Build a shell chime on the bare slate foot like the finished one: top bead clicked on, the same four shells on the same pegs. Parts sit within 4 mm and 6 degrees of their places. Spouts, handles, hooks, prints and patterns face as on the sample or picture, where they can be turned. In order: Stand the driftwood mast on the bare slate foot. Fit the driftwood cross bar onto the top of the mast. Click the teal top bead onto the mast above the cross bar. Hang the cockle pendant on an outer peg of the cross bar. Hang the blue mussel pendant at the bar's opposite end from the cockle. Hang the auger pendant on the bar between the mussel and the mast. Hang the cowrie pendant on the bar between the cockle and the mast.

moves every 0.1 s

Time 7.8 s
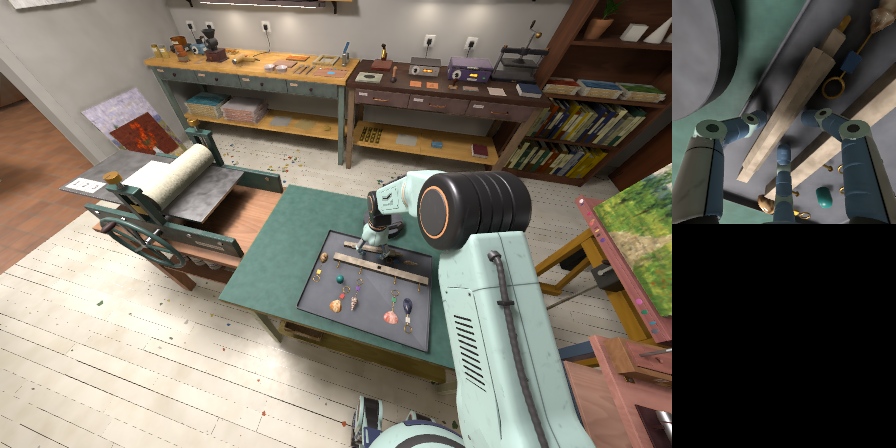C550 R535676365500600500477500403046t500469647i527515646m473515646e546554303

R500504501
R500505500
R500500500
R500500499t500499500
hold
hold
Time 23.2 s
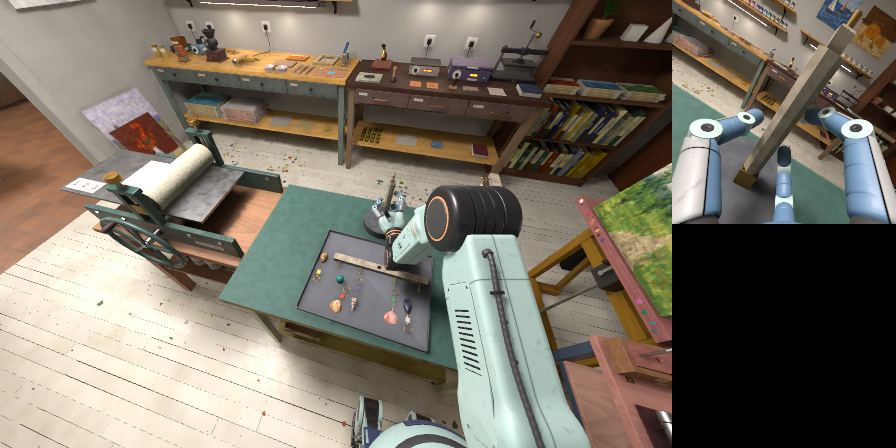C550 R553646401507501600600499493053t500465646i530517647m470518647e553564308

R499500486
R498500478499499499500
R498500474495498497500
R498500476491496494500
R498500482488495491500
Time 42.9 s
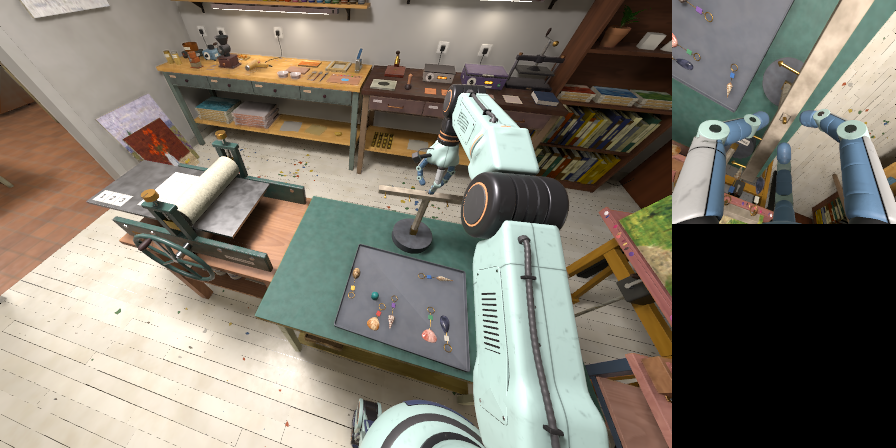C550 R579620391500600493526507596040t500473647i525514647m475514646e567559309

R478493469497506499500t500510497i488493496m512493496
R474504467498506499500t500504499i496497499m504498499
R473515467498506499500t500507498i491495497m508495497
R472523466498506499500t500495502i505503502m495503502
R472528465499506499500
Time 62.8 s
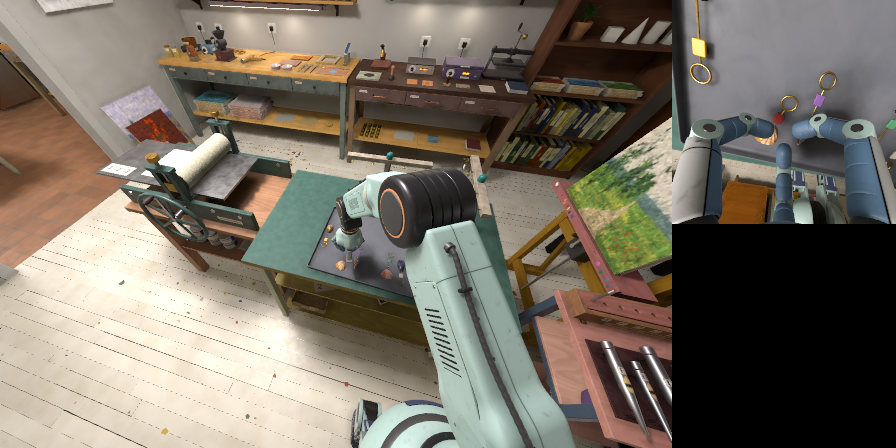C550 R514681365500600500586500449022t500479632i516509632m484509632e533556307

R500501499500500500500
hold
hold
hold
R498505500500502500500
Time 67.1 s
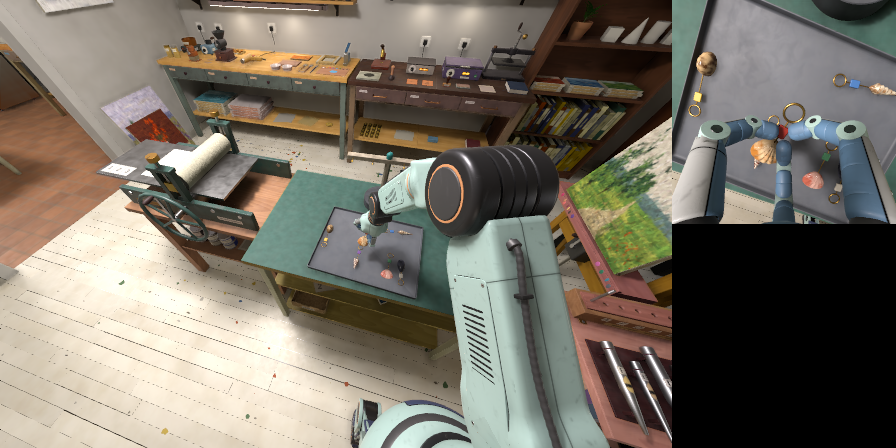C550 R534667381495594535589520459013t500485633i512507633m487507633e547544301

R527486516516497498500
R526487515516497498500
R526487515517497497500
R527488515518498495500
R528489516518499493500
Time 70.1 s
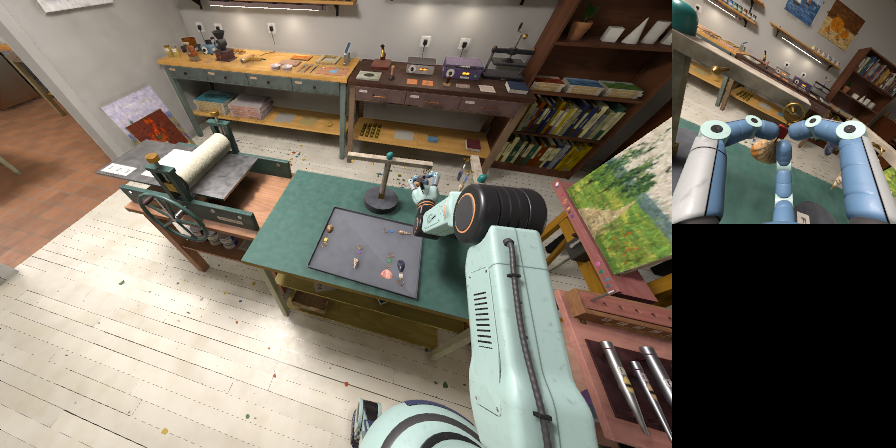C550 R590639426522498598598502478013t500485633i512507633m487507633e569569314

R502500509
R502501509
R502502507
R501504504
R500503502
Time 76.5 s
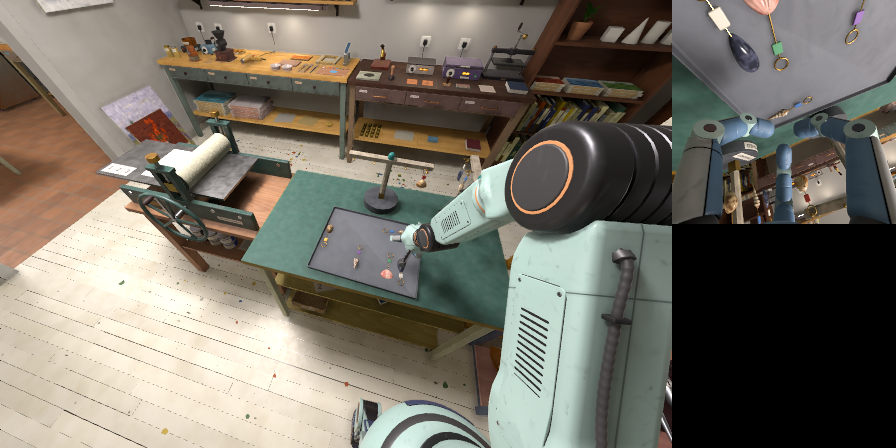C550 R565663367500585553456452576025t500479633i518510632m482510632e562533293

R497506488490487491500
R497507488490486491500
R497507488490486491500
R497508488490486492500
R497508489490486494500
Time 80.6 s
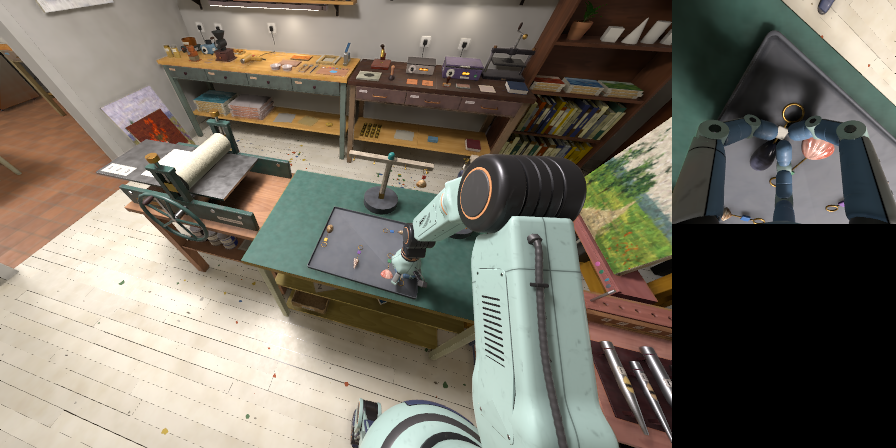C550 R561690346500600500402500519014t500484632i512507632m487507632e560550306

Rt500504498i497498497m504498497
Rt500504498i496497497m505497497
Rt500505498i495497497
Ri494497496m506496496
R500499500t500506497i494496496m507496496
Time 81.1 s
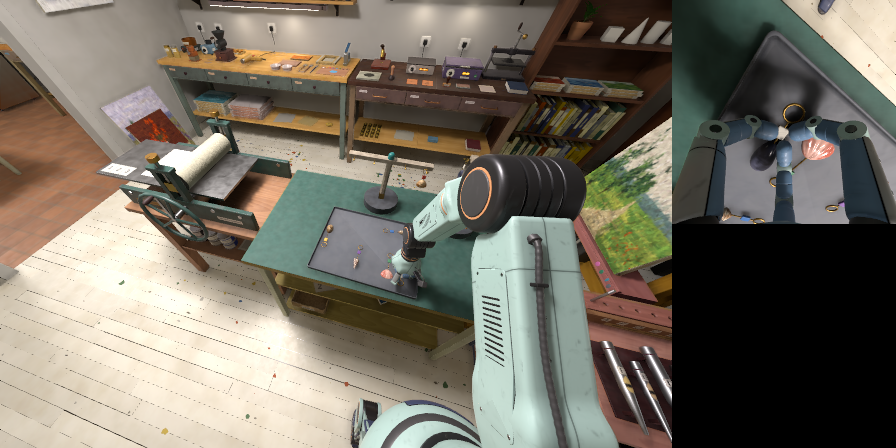C550 R561690346500600500402500519014t500484632i512507632m487508632e560550306

R500497500i493496495m508495495
R500492500t500507496i492495495
R500487500i492495494m509494493
R500486500t500508495i491494494m510494493
R500487500
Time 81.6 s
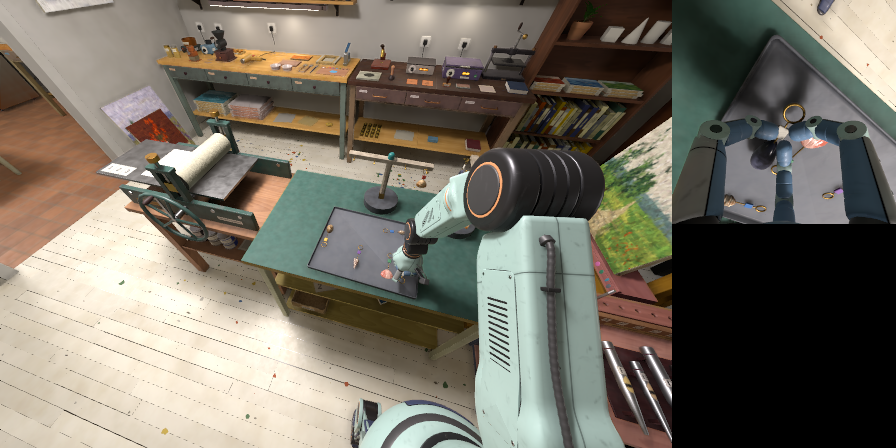C550 R561684346500600500402500519014t500485633i512507632m487508632e560546303

R500490500t500509494i490494492m511493492
R500494500i489493492m512493491
R500497500
Rt500511493i488493491m513492490
Ri487492490m514492489
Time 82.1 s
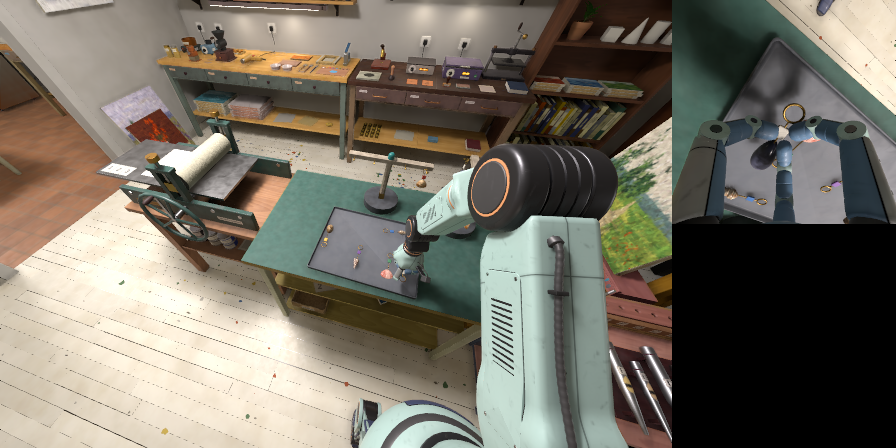C550 R561682346500600500402500519014t500485633i512508632m487508632e560544302

hold
Rt500512492i486491489m515491488
R499497504500498499500
R496492510501494497500t500513491i485491488m516491487
R493489514501491496500
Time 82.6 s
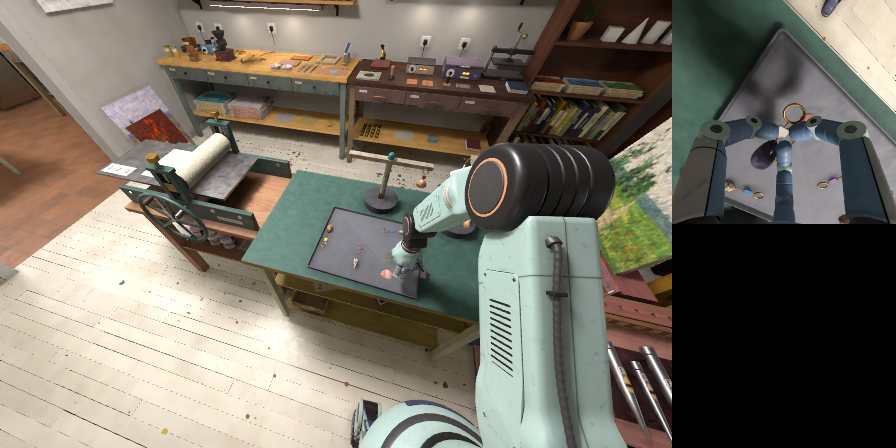C550 R560679349503600501401503513014t500485633i512508632m487508632e559543302

R492489516500490495500
R494493512500492496500
R497497505
R499499501
hold
hold
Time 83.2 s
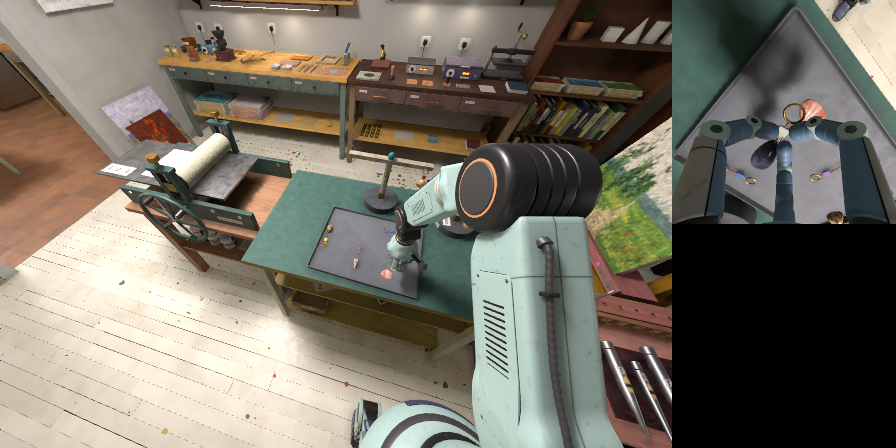C550 R558677353507600501400507504014t500485633i512508632m487508632e555543302

R497497505500497498500
R494494510500493495500
R492491514499489492500
R490489516499485490500
R490489518499484489500
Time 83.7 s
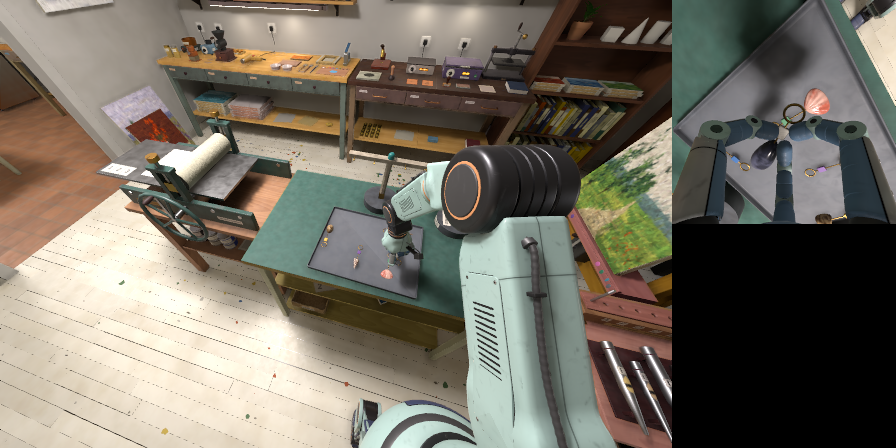C550 R555673359517598502402517488014t500485633i512508632m487508632e550544302

R490489517499485488500
R491490516500486488500
R491491516500485488500
R492491515499486487500
R492491515499486487500
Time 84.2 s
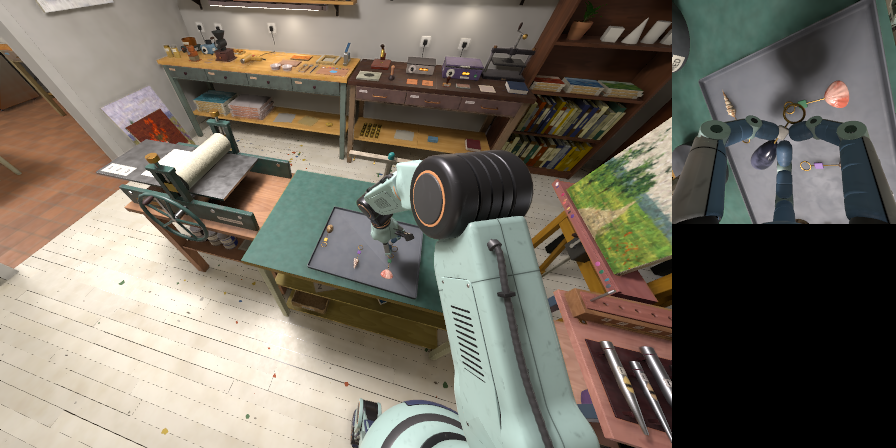C550 R551667368538592508416538461014t500485633i512508632m487508632e541547303

R492491515500486487500i486491489m516491488
R492492515500486487500
R493492515500486486500
R493492515500486486500
R492492515500487486500
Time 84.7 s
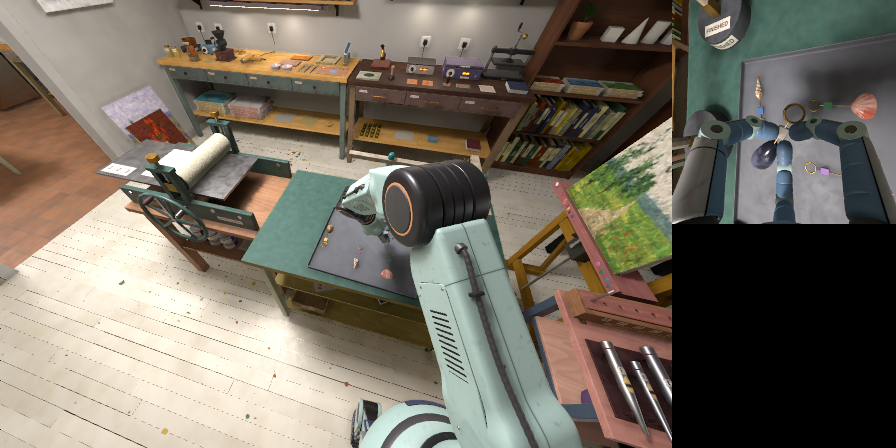C550 R547663376556580520441555441014t500485633i512508632m487508633e533552304

R492492515500487486500
R492493515500486486500
R493492515500487487500t500512491i486492490m515492488
R492493515500487487500
R492493516500486486500
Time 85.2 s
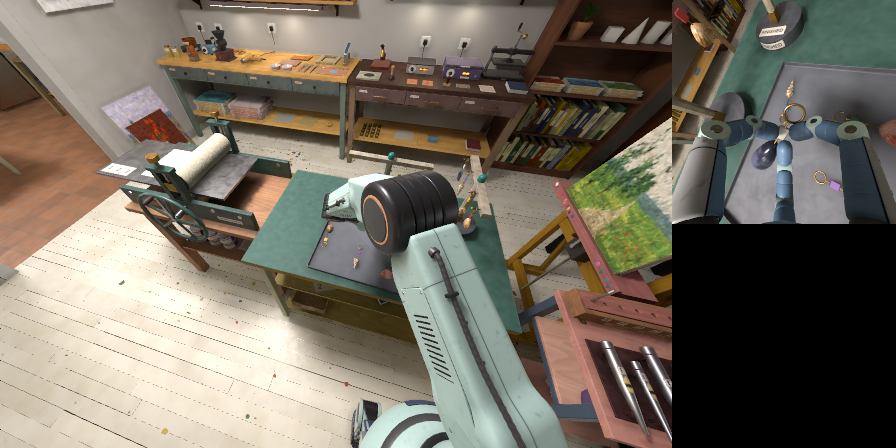C550 R543658385568565535473566430014t500485633i512508632m487508633e526557305

R491493516500486486500
R491493516500487486500
R491494517500487486500
R491495517499487486500
R490494517500487487500
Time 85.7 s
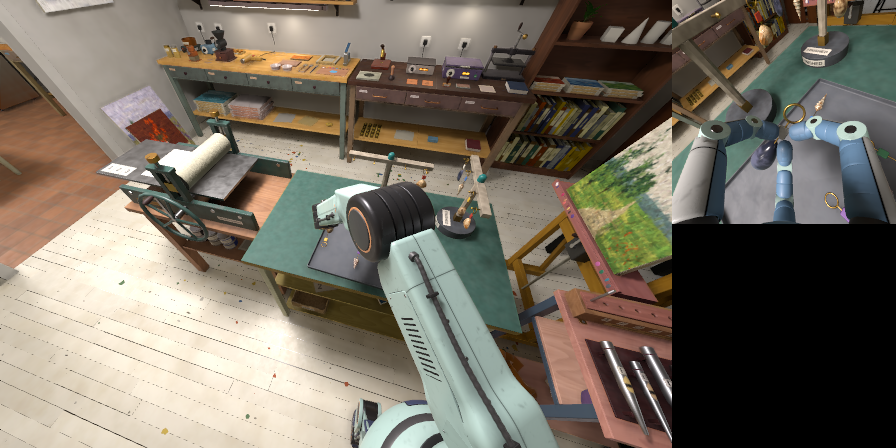C550 R539654395571547552510567427014t500485633i512508632m487508633e521564306

R490494517500486487500
R490494518500486486500
R490495518500487486500
R490495518499487486500
R490495519499486486500
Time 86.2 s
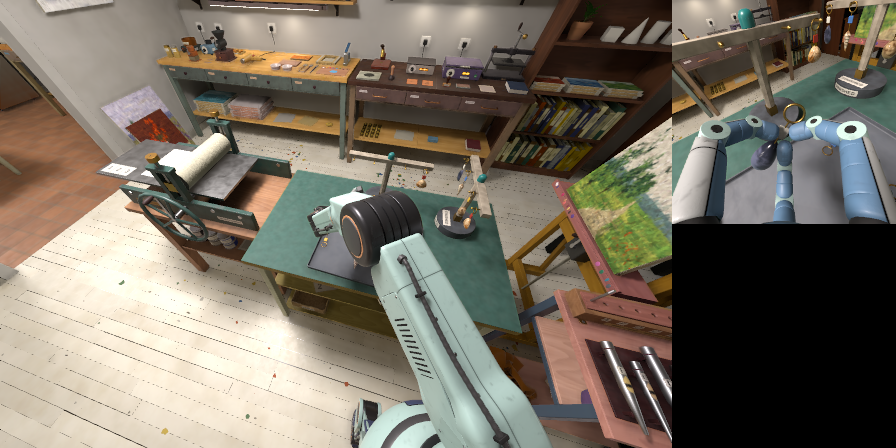C550 R533650405566530569544559433014t500485633i512508632m487508633e519569308

R490496519500486486500
R489495519500487486500
R489495519500487486500
R490495519500487487500
R491496519499486487500
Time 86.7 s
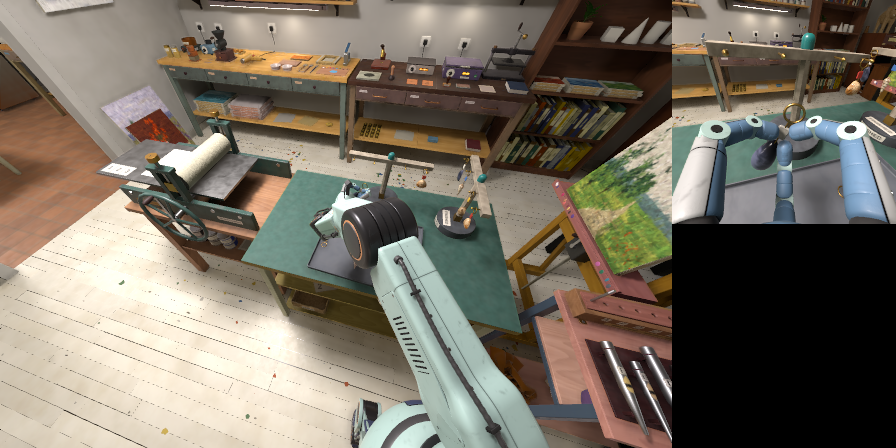C550 R527647417552515584573543447014t500485633i512508632m487508633e520575310

R490495519499486486500
R491494519500487485500
R492494519500487485500
R493494519500487486500
R494493518500488486500
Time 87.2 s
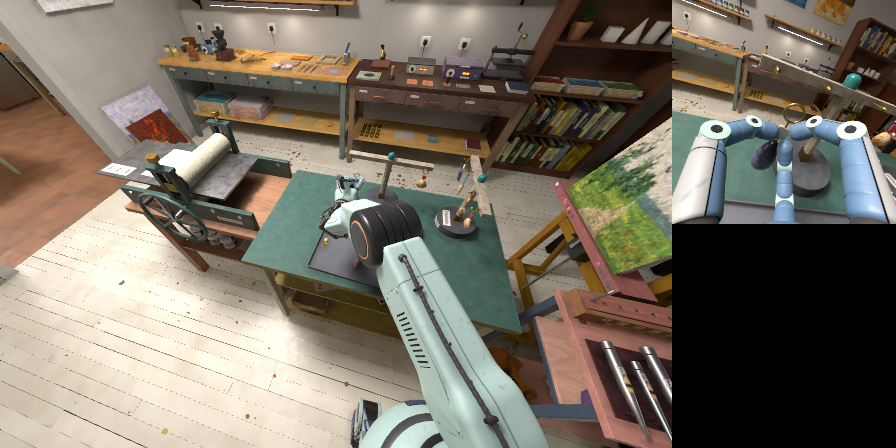C550 R522644428533504594592519467013t500485633i512508632m487508633e524578312

R495493518501489486500
R496493517501489487500
R499495513500492491500
R500496509500495495500
R500498505500497497500
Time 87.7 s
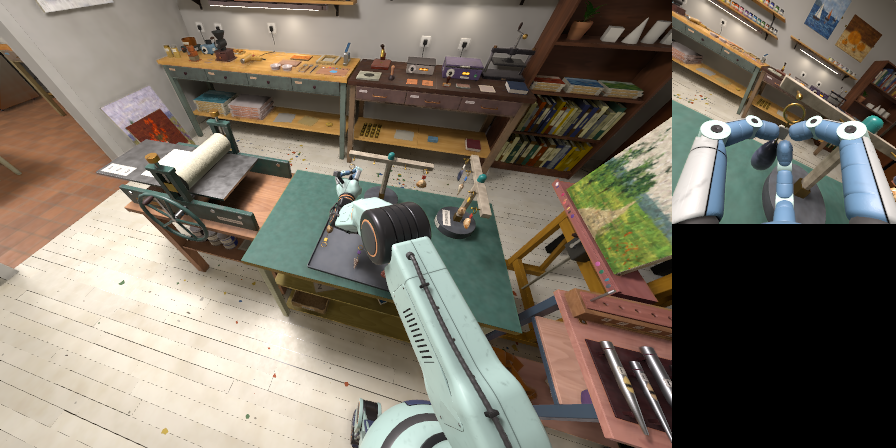C550 R519640436517499598598500483013t500485633i512508632m487508633e529581314

Rt500511491i487493490m515493489
hold
hold
hold
R501496502500500501500i486492490m515492488
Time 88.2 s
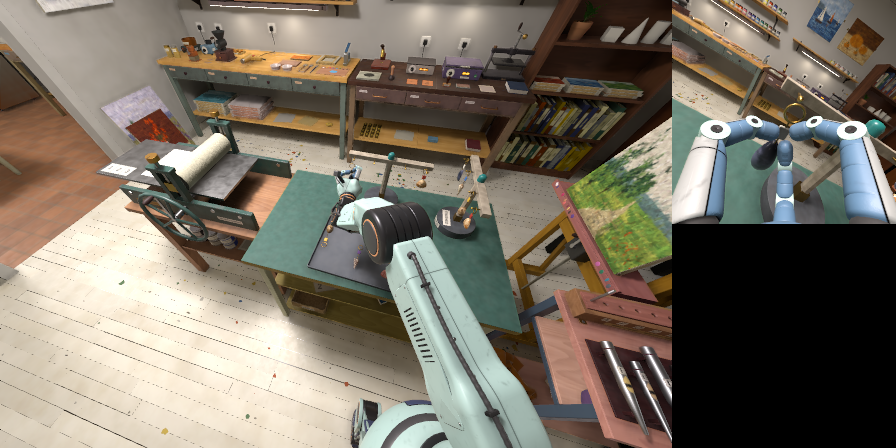C550 R520640436516499599599499484014t500486632i512508632m487509633e529581315

R503492504501501502500
R504493508501501502500
R503496511500500502500
R503498511500500501500
R503499510
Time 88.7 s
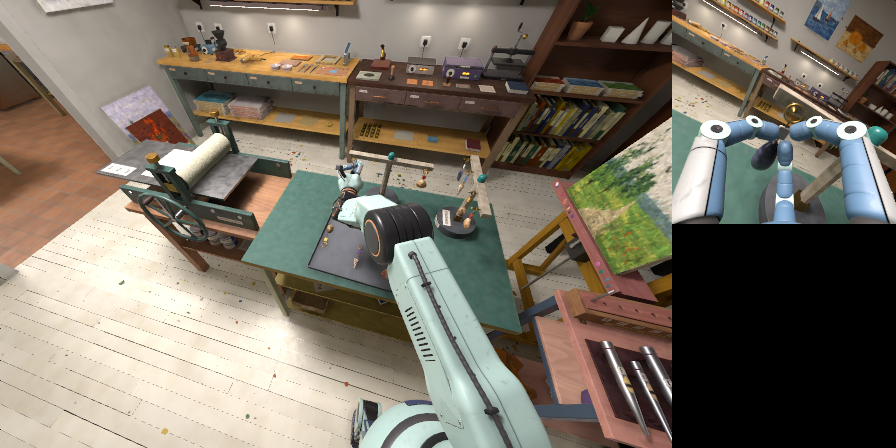C550 R521637441517498599599502483014t500486632i512508633m487509633e531583315

R502500509
R502501509
R502502507
R502504505
R501504502
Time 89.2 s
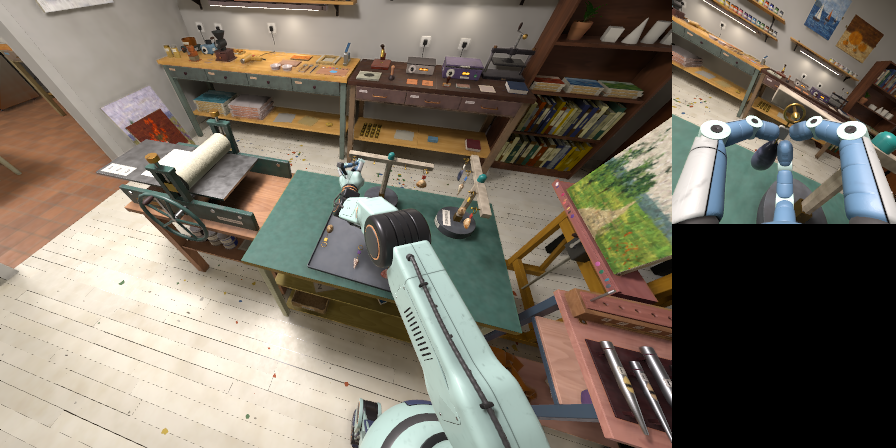C550 R522638445517498599599502483014t500486632i512508633m487509633e531587316

hold
R499500500
hold
hold
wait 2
R501501500t500506496i492496495m508496494
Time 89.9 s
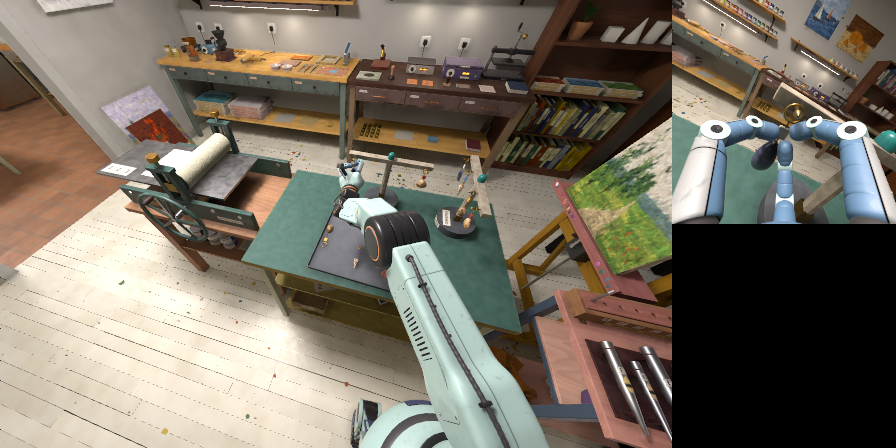C550 R522639445517498599599502483014t500486632i512508633m487509633e531588316

R500502500t500499500i499500500m501500500
R499504499t500498500i502501500m498501500
R498504497t500495500i504502500m496502500
R498503492t500490500i510505500m490505500
R497501488t500488500i511505500m490505500
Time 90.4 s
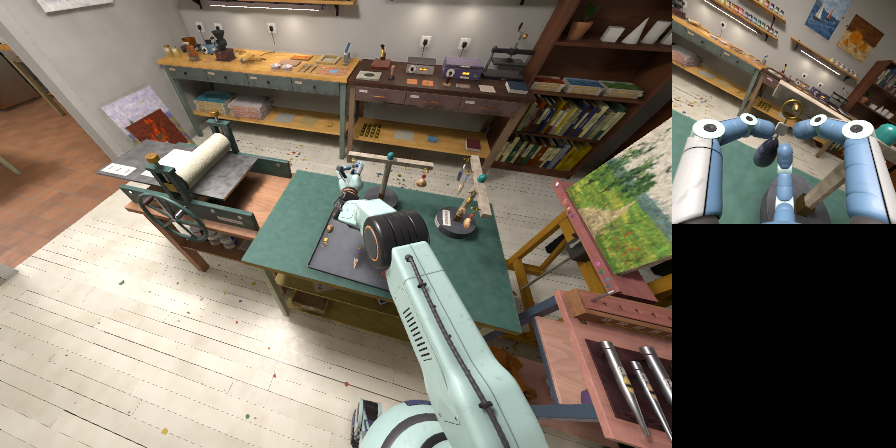C550 R521641442517498599599502483027t500478632i518511633m482512633e531588316

R497500487t500491501
R498500488t500496500
R499500493t500499500
Rm499500500
hold
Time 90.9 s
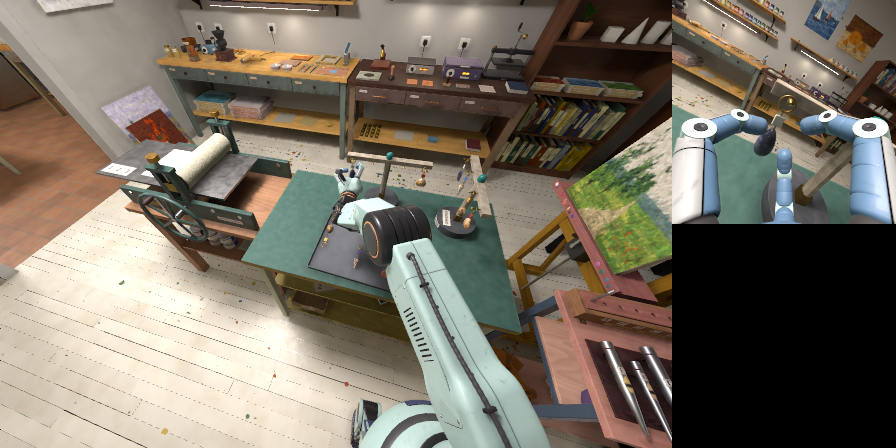C550 R521640439517498599599502483040t500472632i524514633m476514633e530583315

hold
hold
hold
hold
hold
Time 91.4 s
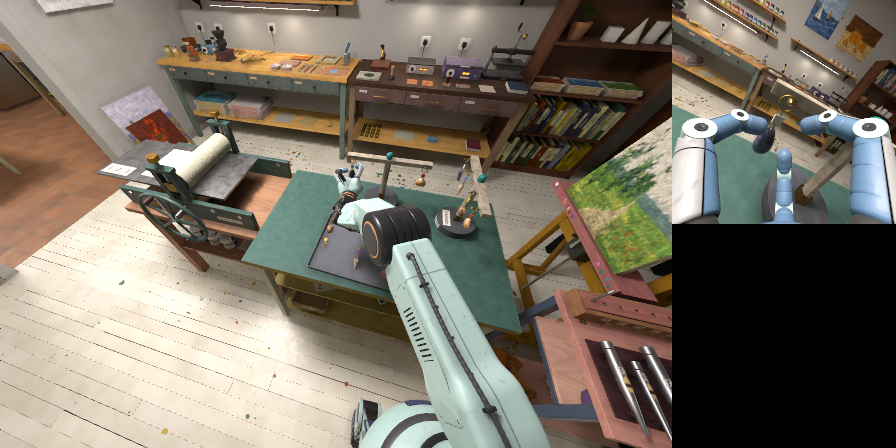C550 R521640439517498599599502483040t500472632i524514633m476514633e530583315

hold
hold
R500502497501502503500t500505500i496497500m504497500
R501503493503504506500
R502504490505507509500t500505500i496497500m504497500
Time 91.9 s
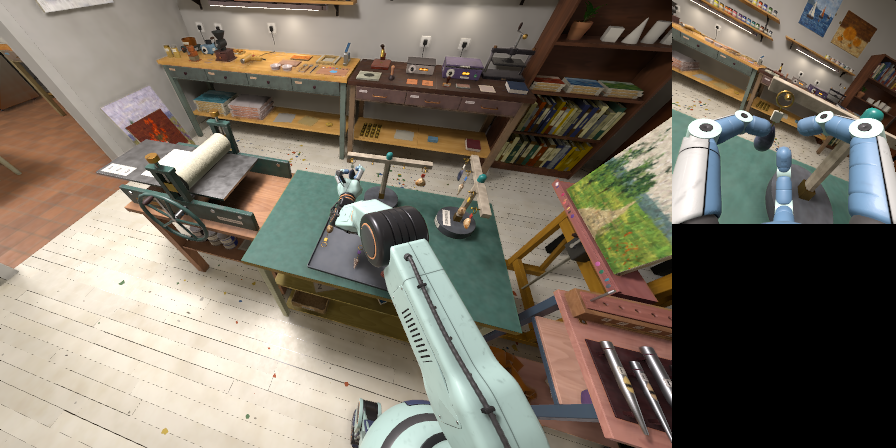C550 R521641436521496598597509479032t500476632i521512633m479512633e529584315

R503505490506509512500t500503500i496498500m504498500
R504504490507509514500t500503500
R505504489507509514500t500502498i494497497m506497497
R506504489507510513500t500501500i499500500m501500500
R507504489507510513500t500502499i495497497m505497497
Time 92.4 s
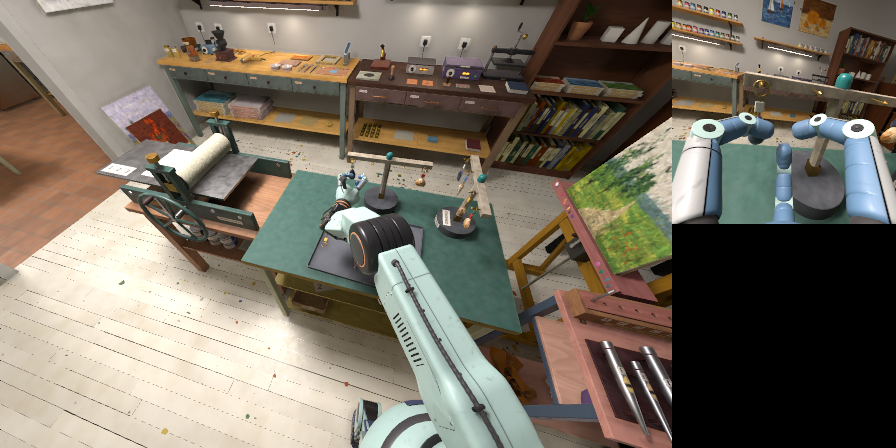C550 R524644430540492591587536465023t500479632i516509632m484510632e524589314

R506504489507509513500t500500501i502501501m498501501
R507503489507509513500
R509503490507510513500
R509503490508510513500
R508504489508509513500
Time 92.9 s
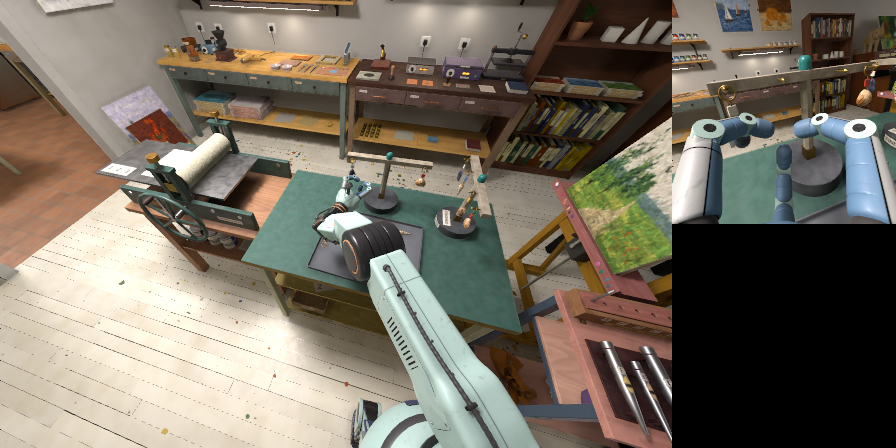C550 R529646424557492582568561459025t500480632i518510632m482510632e520593313

R508504490507509513500
R510504490507509513500
R510504490508509513500
R510505490508509513500
R510505490508509513500
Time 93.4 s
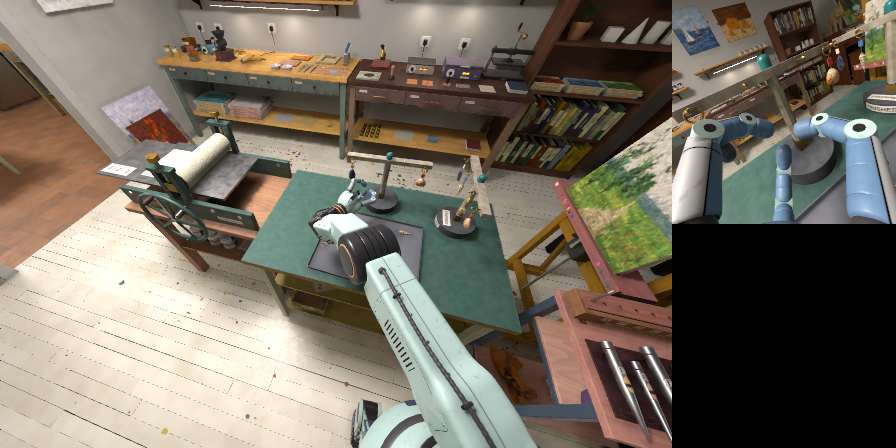C550 R535648418572497570543581460025t500480632i518510632m482510632e519596313

R508504492507508511500
R506503494505507509500
R504502496
hold
R500500500500500500500
hold
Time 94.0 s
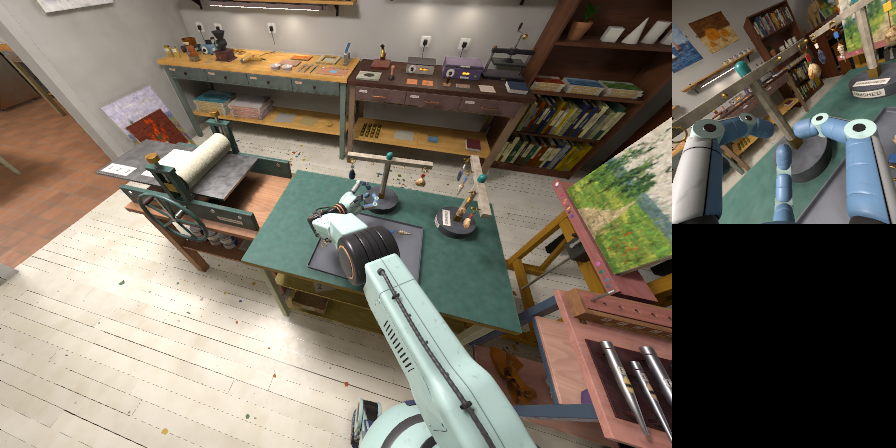C550 R537649416577501564530588463025t500480632i518510632m482510632e518597313

R500500500
R503501498502502503500
R505502496504505507500
R508504493507507511500
R510506492508509513500
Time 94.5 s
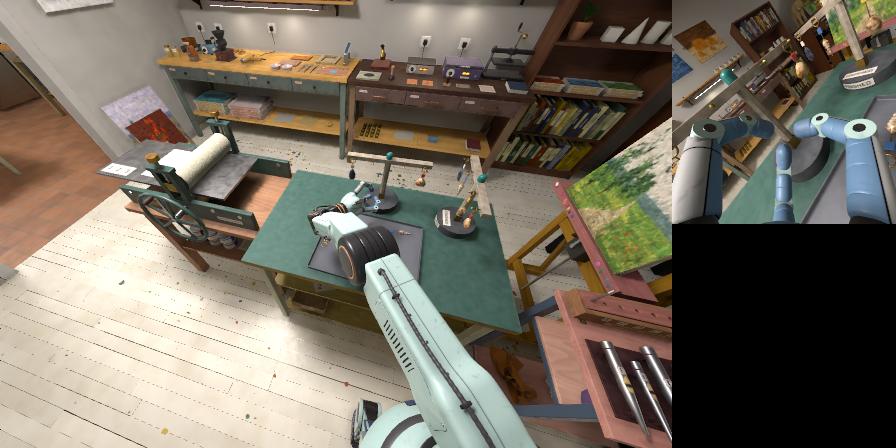C550 R540651413582506558516593468025t500480632i518510632m482510632e519597313

R511507492508510513500
R511507492508510513500
R511507492509510514500
R510506492509510514500
R510507493508510514500
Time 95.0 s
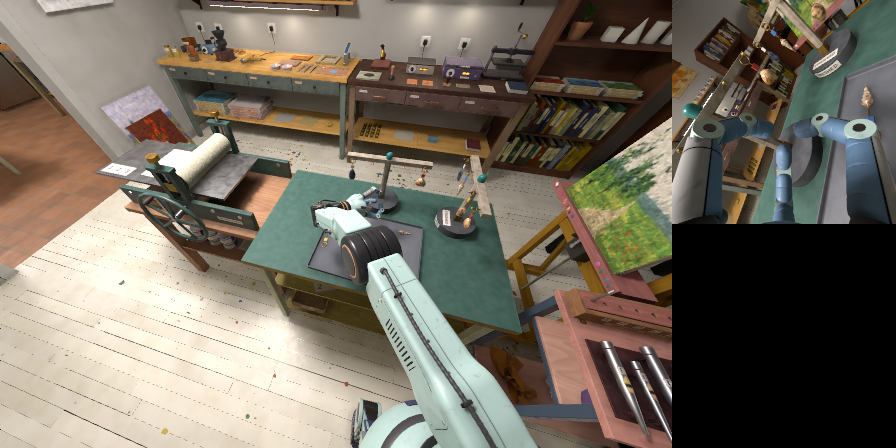C550 R546655408588519543487598483025t500480632i518510632m482510632e520597313

R510507494508510513500
R510507494509510513500
R510508494509511514500
R509507495508511514500
R509507495508511513500
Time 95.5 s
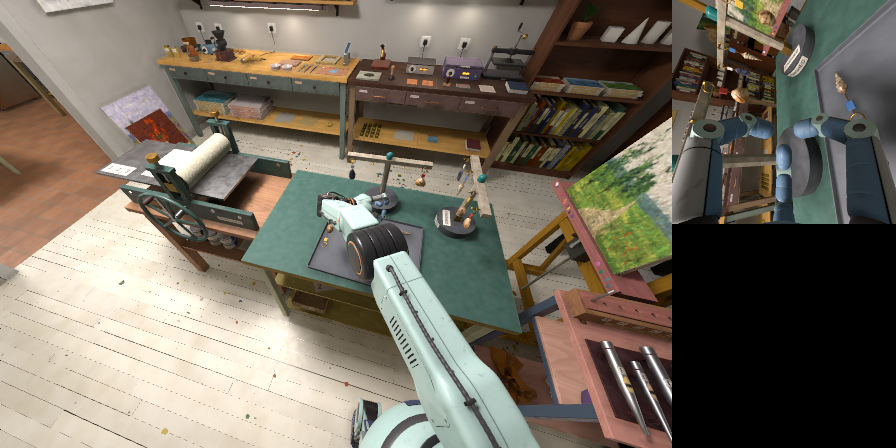C550 R551660405588536530461592505025t500480632i518510632m482510632e523597314

R509508495508511513500
R508508496508511513500
R508507496508511513500
R507507496508511513500
R507507496508512513500
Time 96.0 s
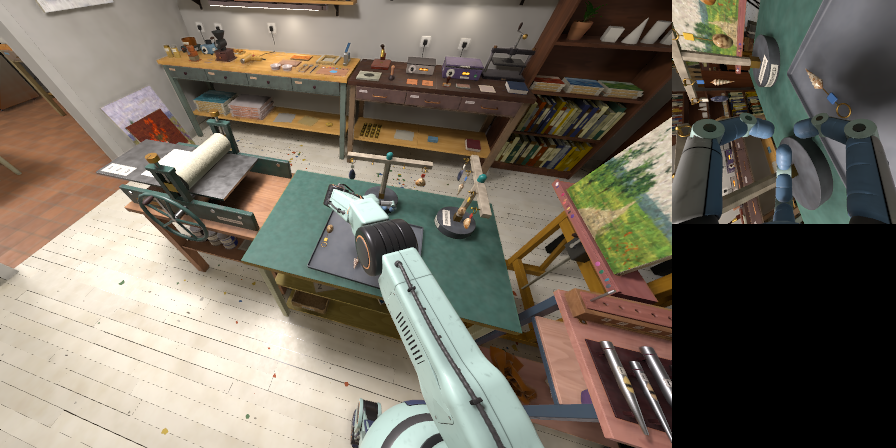C550 R555664402583553518444578529025t500480632i518510632m482510632e527594316

R507508497508512512500
R507508497507512512500
R506507497507512513500
R506506498508512513500
R505506498507513512500
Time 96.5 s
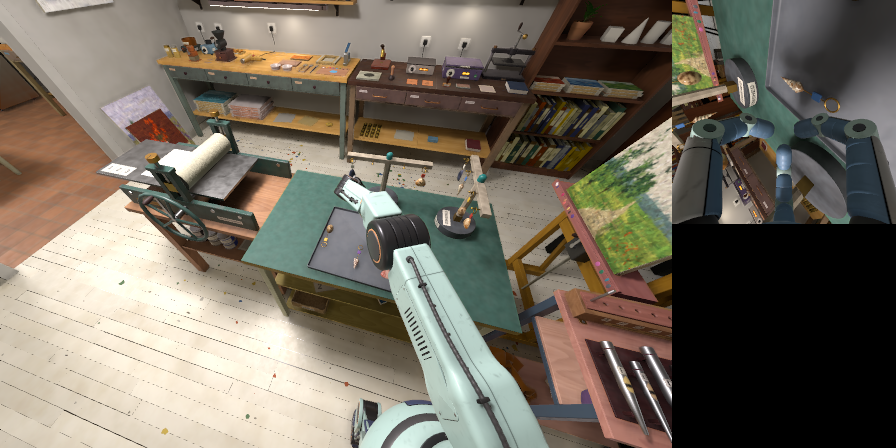C550 R558669401572569509438557553025t500480632i518510632m482510632e533592317

R505506498507513512500
R505506498507513512500
R504506498506513512500
R504506499506513512500
R504505499506514512500
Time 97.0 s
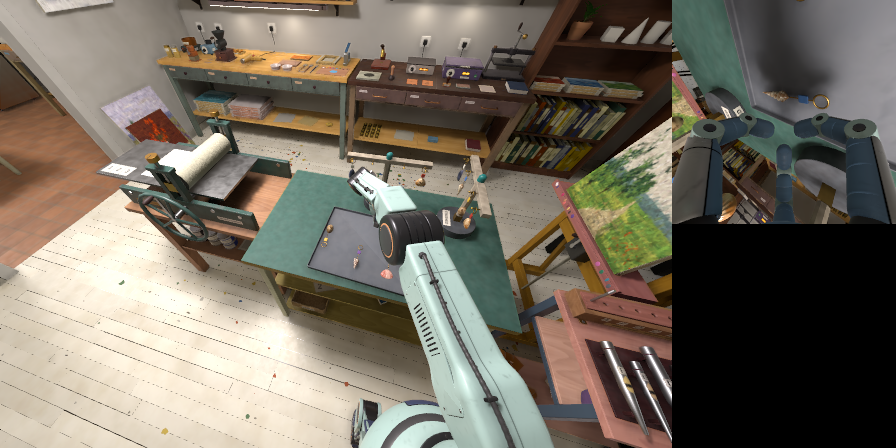C550 R560672399556583502444536574025t500480632i518510632m482510632e539590318

R503505498506514511500
R503505499506514511500
R503504499506514512500
R503503499505514512500
R502503499505514511500
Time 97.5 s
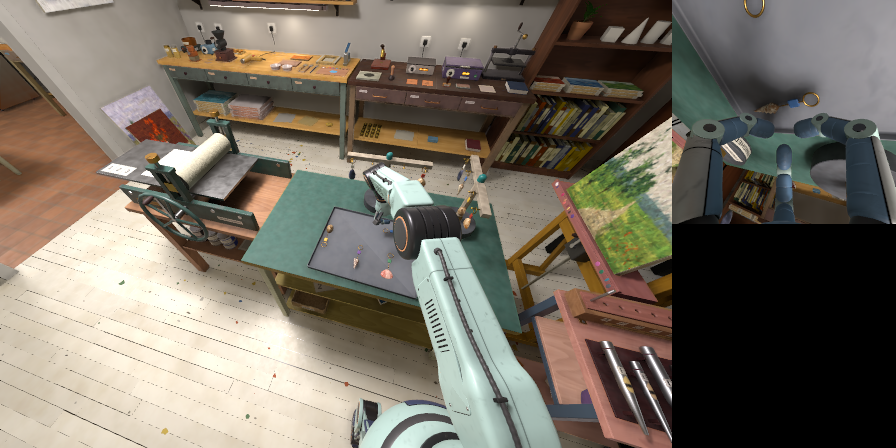C550 R561675399537593499461517591025t500480632i518510632m482510632e546586318

R502504500505515511500
R502503500504515511500
R503503500504514511500
R502503499504515511500
R502503499503515511500
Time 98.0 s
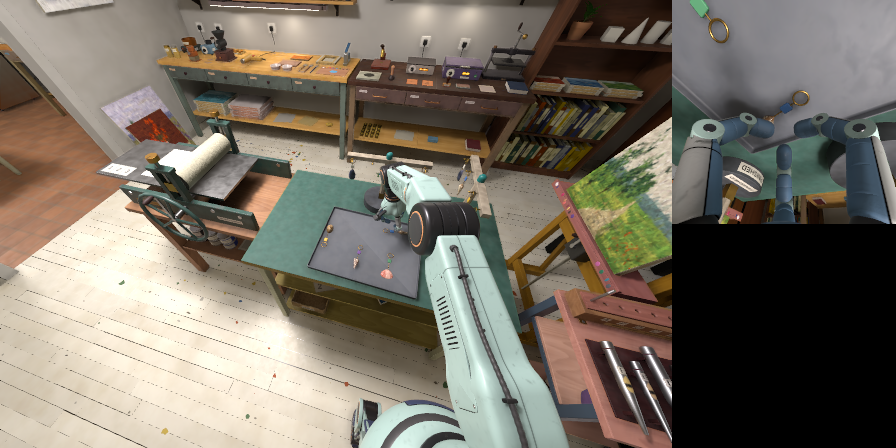C550 R562677398517598499487504599025t500480632i518510632m482510632e553583318

R502504499503515511500
R502504500502515510500
R501505499502513509500
R501507499501509507500
R501506499501506505500
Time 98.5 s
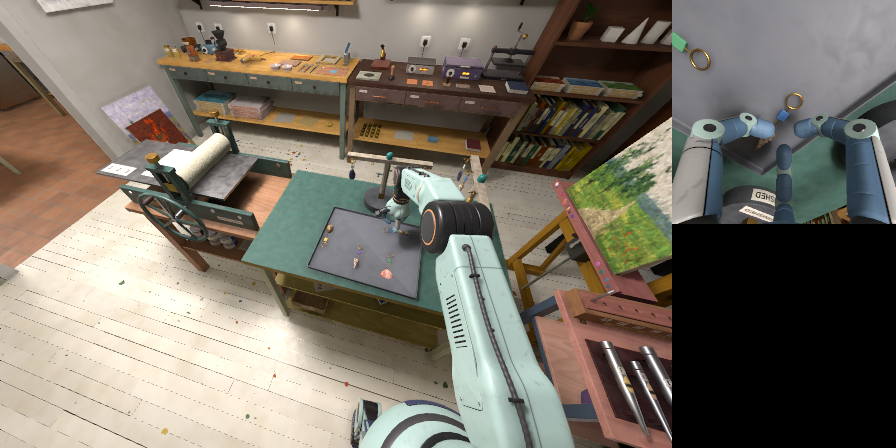C550 R562680398501600500510500600025t500480632i518510632m482510632e558583318

R500504500
R500501500
R500501500500500500500
hold
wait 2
R500505501500503500500
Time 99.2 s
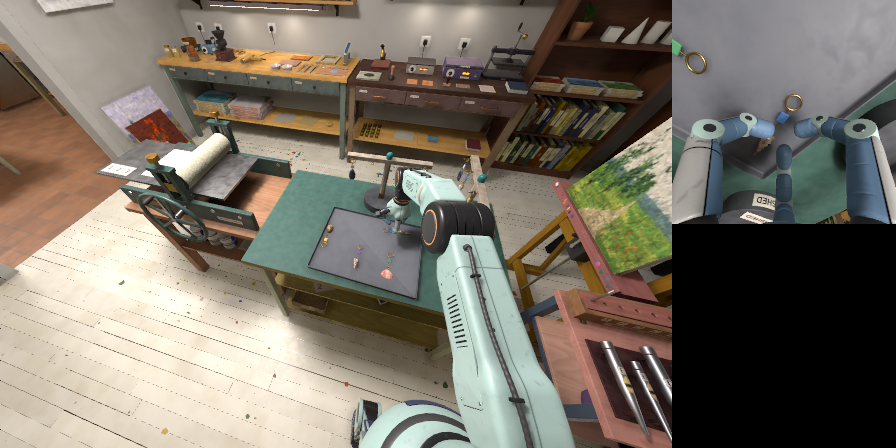C550 R562680398500600500511500599025t500480632i518510632m482510632e559583318

R500511501500505500500
R500516501
R500517501
R500514500
R500509500
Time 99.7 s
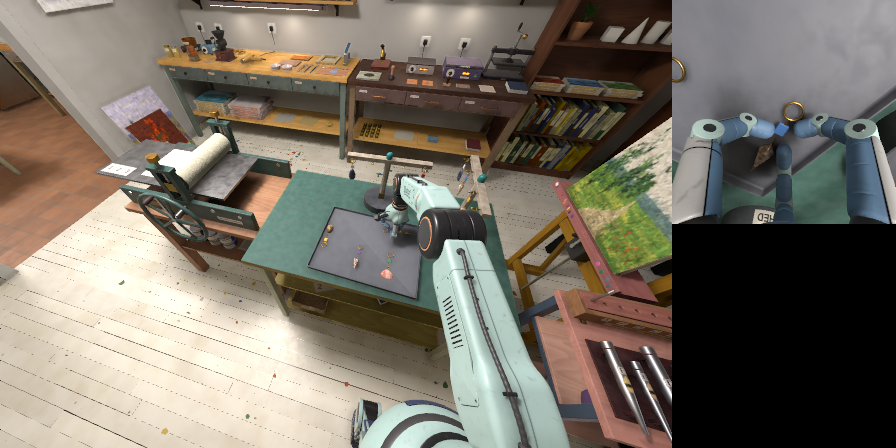C550 R562688398500600500516500599025t500480632i518510632m482510632e559589319

R500504500
R500502500
hold
hold
hold
Rt500505500i496498500m504498500
